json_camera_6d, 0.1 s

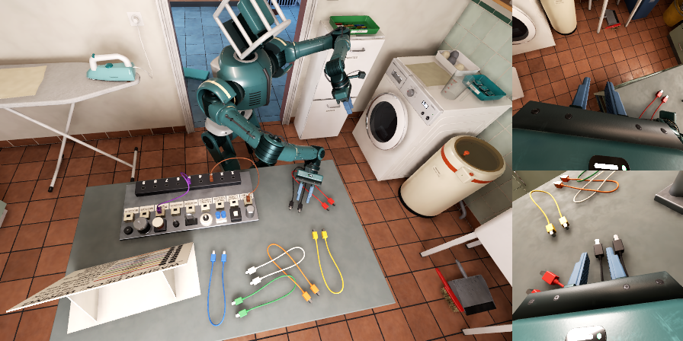R 204 124 1066, -26 96 2, -96 -26 10, 32. L 419 -277 1093, 51 65 57, -34 76 -56, 28. Base. Camera 968, 6 -57 -82
{"right": {"position": [0.204, 0.124, 1.066], "rotation": [-0.107, -0.004, -0.994, -0.959, -0.265, 0.104], "gripper": 0.032}, "left": {"position": [0.419, -0.277, 1.093], "rotation": [0.791, -0.087, -0.606, -0.342, 0.757, -0.556], "gripper": 0.028}, "base": [0.000, 0.000, 0.000]}

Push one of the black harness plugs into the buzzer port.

{"right": {"position": [0.200, 0.140, 1.065], "rotation": [-0.110, -0.004, -0.994, -0.957, -0.268, 0.107], "gripper": 0.032}, "left": {"position": [0.419, -0.277, 1.093], "rotation": [0.791, -0.087, -0.606, -0.342, 0.757, -0.556], "gripper": 0.028}, "base": [0.000, 0.000, 0.000]}
